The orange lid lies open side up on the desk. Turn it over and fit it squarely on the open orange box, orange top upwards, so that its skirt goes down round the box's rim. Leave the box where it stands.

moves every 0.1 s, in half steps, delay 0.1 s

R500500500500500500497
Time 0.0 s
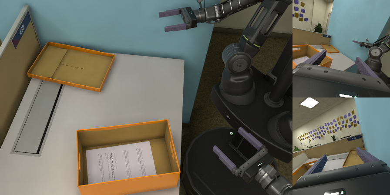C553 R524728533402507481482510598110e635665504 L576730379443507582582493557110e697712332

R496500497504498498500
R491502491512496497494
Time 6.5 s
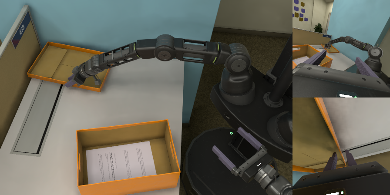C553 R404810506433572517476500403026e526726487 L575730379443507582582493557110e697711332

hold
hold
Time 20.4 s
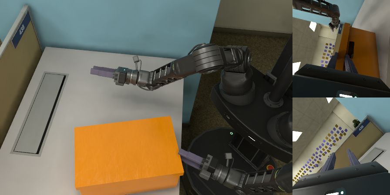C553 R446746473401492514507558581044e558686433 L539777388412498547498600500028e628701339

hold
hold
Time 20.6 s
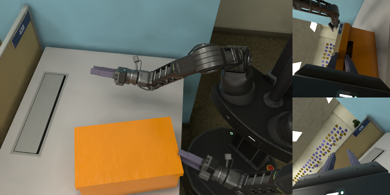C553 R446746473401492514507558581044e558686433 L539778388412498547498600500028e628701339

L503502501499500498500
hold
L503502501499500498512
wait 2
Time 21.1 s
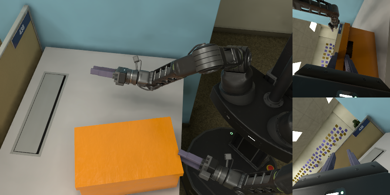C553 R446746473401492514507558581044e558686433 L539778388412499547498600500028e628701339

hold
hold
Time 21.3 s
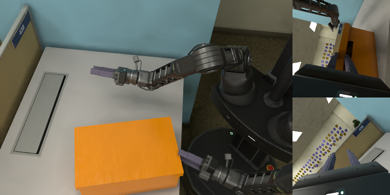C553 R446746473401492514507558581044e558686433 L539778388412499547499600500037e628701339

hold
L511496495498500501516
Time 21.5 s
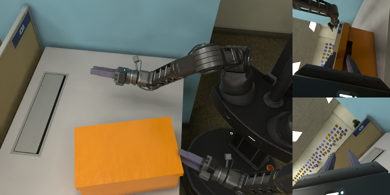C553 R446746473401492514507558581044e558686433 L539778388412499547499600500040e628701339

L529496486e530502484
L552498474e554504470
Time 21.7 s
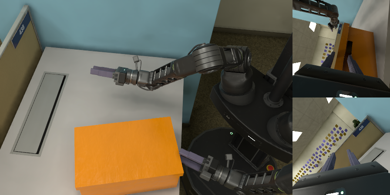C553 R446746473401492514507558581044e558686433 L542778387411500547499600499056e631701337

L575498462e573498468
L577482462e571478482
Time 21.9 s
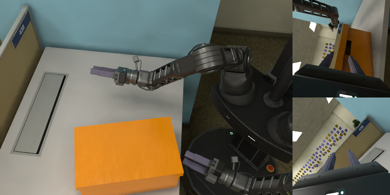C553 R446746473401492514507558581044e558686433 L550778382411500546499600499056e639701333

L558452473
L533434485
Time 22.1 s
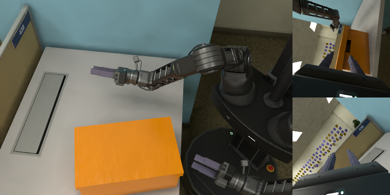C553 R447746473401492514507558581044e558686433 L556773379411500546499600499056e646695334

L514434496
L503450501
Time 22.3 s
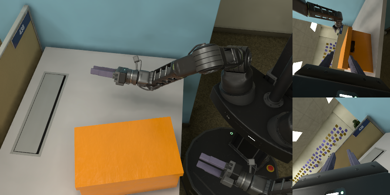C553 R446746473401492514507558581044e558686433 L558766378411500546499600499056e650688337

L501476502
hold
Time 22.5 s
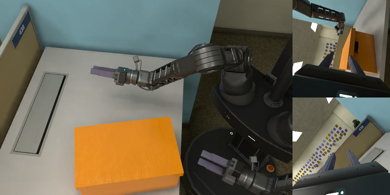C553 R446746473401492514507558581044e558686433 L558763378412500547499600499056e651686338

L500498500
hold
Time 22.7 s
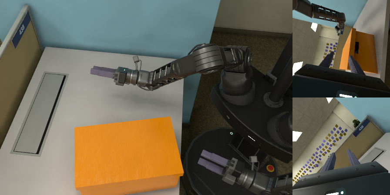C553 R446746473401492514507558581044e558686433 L558763378412500547499600499056e651686338

hold
hold
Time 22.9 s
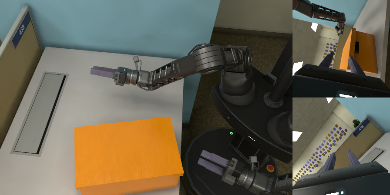C553 R446746473401492514507558581044e558686433 L558763378412499547499600499056e651686338

hold
hold
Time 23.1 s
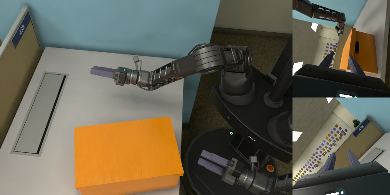C553 R446746473401492514507558581044e558686433 L558763378412499547499600499056e651686338

hold
hold
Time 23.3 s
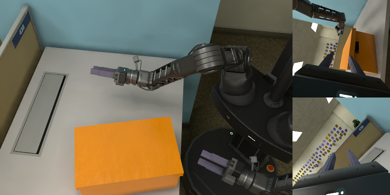C553 R446746473401492514507558581044e558686433 L558763378412499547499600499056e651686338

hold
hold
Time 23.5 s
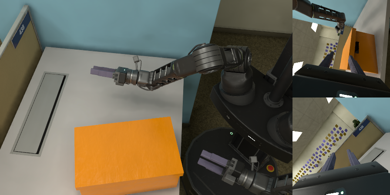C553 R446746473401492514507558581044e558686433 L558763378412499547499600499056e651686338

done
